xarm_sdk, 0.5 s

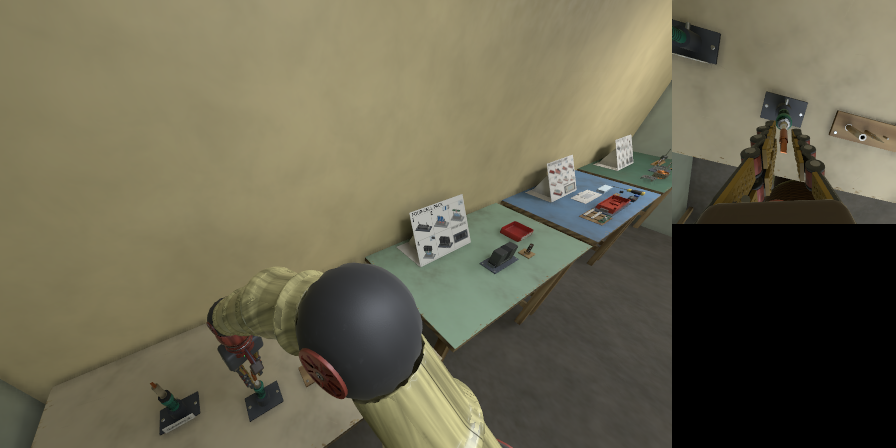R 421 332 189, 0 0 -100, 57 -82 0, 21. Base. Camera 62 176 933, 80 -18 -57, -22 -98 0
arm.set_servo_cartesian([421.1, 332.4, 188.9, 179.9, 0.2, 34.6])
arm.set_gripper_position(132)
base.move(0.0, 0.0, 0.0)

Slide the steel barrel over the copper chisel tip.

arm.set_servo_cartesian([423.6, 326.7, 241.7, 179.8, 0.3, 33.6])
arm.set_gripper_position(190)
